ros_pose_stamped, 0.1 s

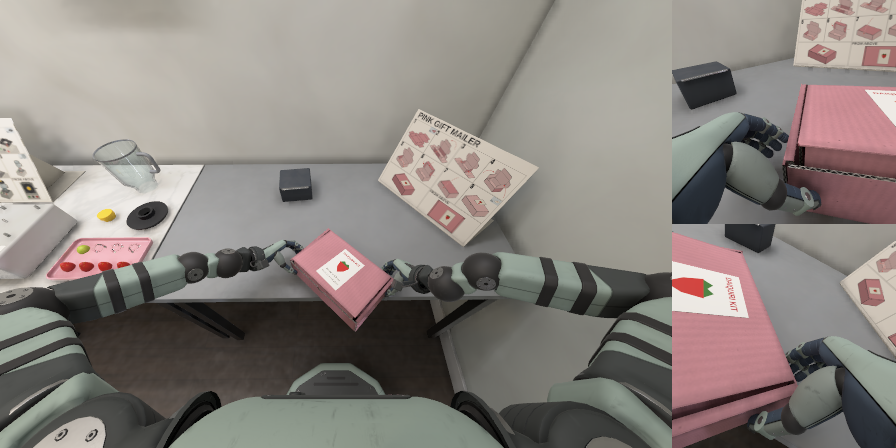R 389 -143 850, -12 42 -90, 99 -2 -14, 60, tips 13 3 105, 18 75 106, 3 75 105, -10 76 102. L 458 116 848, -13 -69 -71, -98 19 0, 60, tips 12 -3 105, 18 -75 105, 3 -75 105, -11 -75 102. Base. Head 0 52. Camera 129 0 1452, 61 0 -79, 0 -100 0
right_pose: {position: {x: 0.3890, y: -0.1433, z: 0.8499}, orientation: {x: -0.708, y: -0.670, z: -0.104, w: 0.198}}
right_gripper: {position: 0.0597}
right_thumb: {thumb_x: 0.0125, thumb_y: 0.0029, thumb_z: 0.1046}
right_index: {index_x: 0.0181, index_y: 0.0749, index_z: 0.1057}
right_middle: {middle_x: 0.0029, middle_y: 0.0755, middle_z: 0.1053}
right_ring: {ring_x: -0.0104, ring_y: 0.0756, ring_z: 0.1023}
left_pose: {position: {x: 0.4576, y: 0.1158, z: 0.8484}, orientation: {x: 0.589, y: -0.712, z: 0.244, w: 0.294}}
left_gripper: {position: 0.0598}
left_thumb: {thumb_x: 0.0122, thumb_y: -0.0027, thumb_z: 0.1047}
left_index: {index_x: 0.0180, index_y: -0.0750, index_z: 0.1051}
left_middle: {middle_x: 0.0031, middle_y: -0.0753, middle_z: 0.1049}
left_ring: {ring_x: -0.0109, ring_y: -0.0754, ring_z: 0.1022}
base: {forward: 0.0000, left: 0.0000, turn_left: 0.000}
head: {pan: 0.000, tilt: 0.908}

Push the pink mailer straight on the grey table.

right_pose: {position: {x: 0.3927, y: -0.1471, z: 0.8483}, orientation: {x: -0.699, y: -0.679, z: -0.101, w: 0.199}}
right_gripper: {position: 0.0594}
right_thumb: {thumb_x: 0.0125, thumb_y: 0.0030, thumb_z: 0.1047}
right_index: {index_x: 0.0181, index_y: 0.0751, index_z: 0.1056}
right_middle: {middle_x: 0.0030, middle_y: 0.0748, middle_z: 0.1053}
right_ring: {ring_x: -0.0104, ring_y: 0.0752, ring_z: 0.1023}
left_pose: {position: {x: 0.4578, y: 0.1140, z: 0.8467}, orientation: {x: 0.598, y: -0.704, z: 0.248, w: 0.291}}
left_gripper: {position: 0.0584}
left_thumb: {thumb_x: 0.0122, thumb_y: -0.0035, thumb_z: 0.1049}
left_index: {index_x: 0.0179, index_y: -0.0752, index_z: 0.1051}
left_middle: {middle_x: 0.0032, middle_y: -0.0755, middle_z: 0.1049}
left_ring: {ring_x: -0.0108, ring_y: -0.0756, ring_z: 0.1022}
